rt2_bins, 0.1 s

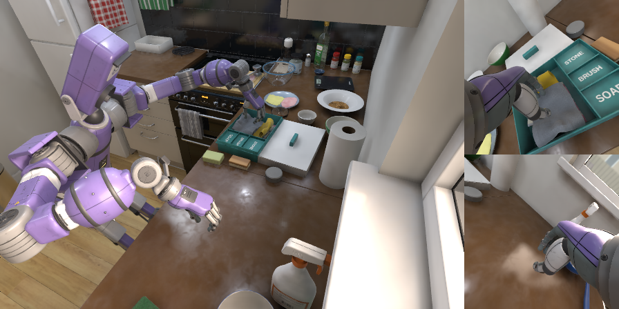R 587 -211 133, 9 1 -100, 99 9 9, 28, tips 15 25 124, 21 69 125, 4 69 125, -13 69 121. L 574 384 86, -20 4 -98, -96 20 21, 33, tips 15 -22 125, 21 -70 126, 4 -71 126, -12 -72 122. Base. Camera 812 -594 754, -25 71 -66, 96 29 -5

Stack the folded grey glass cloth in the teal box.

0 128 128 128 128 128 128 179 128 128 128 128 128 128 128 128 128 128 128 128 129 128 128 128 128 128 165 128 128 128 128 128 128 128 128 128 128 128 128 128 128 128
